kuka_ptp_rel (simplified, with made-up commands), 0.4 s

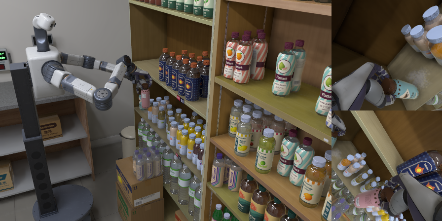R joints 63 52 -49 111 45 -83 28, 605 -266 1225, 18 -22 -96, 96 25 12, 32, tips 15 24 124, 21 70 126, 4 72 125, -12 66 122, -27 68 109. L joints 70 20 -85 59 35 -55 47, 751 156 1007, 10 21 -97, -99 9 -8, 47, tips 14 -14 125, 21 -76 126, 4 -77 126, -13 -70 122, -28 -73 110. Torso joints 871. Base. Camera -76 -1965 1925, 40 81 -43, 90 -44 0

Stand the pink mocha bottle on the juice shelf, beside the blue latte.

R: PTP_REL {A1 -1.58, A2 -8.17, A3 -4.87, A4 -0.17, A5 -7.84, A6 -1.31, A7 4.51}
R: GRIP(17.0)
L: PTP_REL {A1 1.53, A2 6.43, A3 -1.21, A4 14.64, A5 -5.02, A6 -5.27, A7 7.78}
L: GRIP(85.4)
L: SET_thumb({thumb_x 0.1, thumb_y 8.1, thumb_z 0.7})
L: SET_index({index_x 0.1, index_y -9.6, index_z 0.1})
L: SET_middle({middle_x 0.0, middle_y -10.7, middle_z 0.9})
L: SET_ring({ring_x -0.1, ring_y -14.7, ring_z -0.3})
L: SET_little({little_x 0.9, little_y -10.4, little_z -3.4})
